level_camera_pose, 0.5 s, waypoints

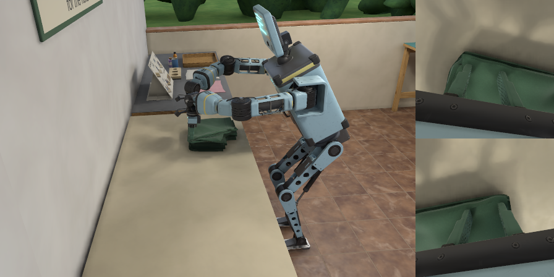R -128 894 1973, -9 100 -1, -6 1 100, 46. L -118 895 1795, -9 100 -1, -6 0 100, 46. Base. Camera 1764, -1 46 89, 100 3 0
R468723743491600499494501600046 L471724699491600499494500600046 B500500500

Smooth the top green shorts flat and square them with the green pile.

R468717744491600500494500600046 L471717699491600499494501600046
